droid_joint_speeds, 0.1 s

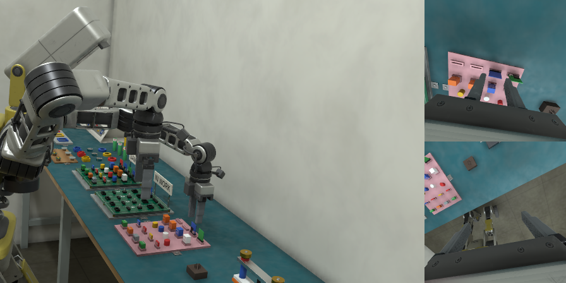R joints -14 131 34 123 -49 80 -133, 322 -243 283, 0 0 -100, 0 -100 0, 110. L joints 90 12 -103 61 -83 79 -119, 549 70 73, -1 0 -100, 24 -97 0, 41. Torso joints 382. Base. Camera 133 -1406 695, 28 93 -24, 96 -26 12

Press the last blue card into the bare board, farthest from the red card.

[0.00, 0.00, 0.00, 0.00, 0.00, 0.00, 0.00, 0.00, 0.00, 0.01, 0.00, 0.02, 0.00, -0.01, 0.01, 0.63, 0.000, 0.000, 0.000, 0.00]
